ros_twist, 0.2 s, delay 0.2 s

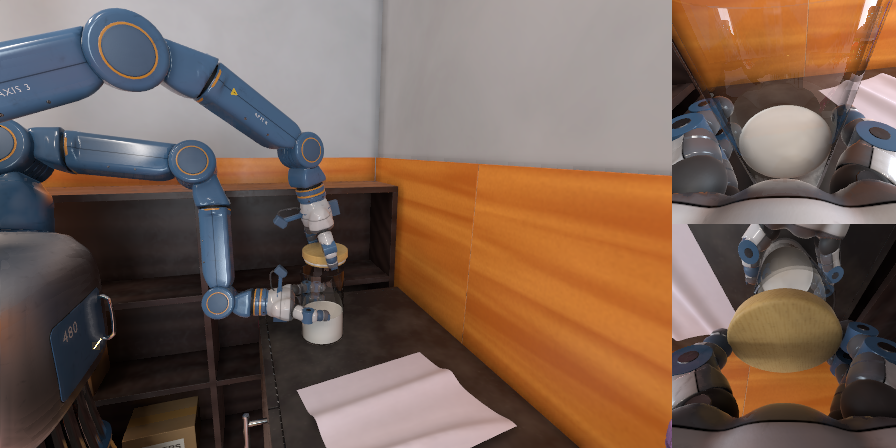R 633 46 216, 24 8 -97, 0 100 8, 90, tips 0 -57 116, 16 56 117, -16 55 117. L 621 62 81, 99 -14 -8, -14 -99 0, 92, tips 0 58 116, 16 -57 117, -15 -57 118. Camera 468 -641 429, 26 94 -22, 96 -27 0

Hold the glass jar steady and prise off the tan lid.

right_twist: {linear: {x: 0.055, y: -0.229, z: -0.014}, angular: {x: -0.16, y: 0.00, z: 0.00}}
right_gripper: {position: 0.076}
right_thumb: {thumb_x: 0.000, thumb_y: 0.000, thumb_z: 0.000}
right_index: {index_x: 0.000, index_y: 0.000, index_z: 0.000}
right_middle: {middle_x: 0.000, middle_y: 0.000, middle_z: 0.000}
left_twist: {linear: {x: -0.003, y: 0.001, z: 0.000}, angular: {x: 0.00, y: 0.00, z: 0.00}}
left_gripper: {position: 0.095}
left_thumb: {thumb_x: 0.000, thumb_y: 0.018, thumb_z: -0.003}
left_index: {index_x: 0.002, index_y: -0.016, index_z: -0.002}
left_middle: {middle_x: 0.000, middle_y: -0.016, middle_z: -0.002}
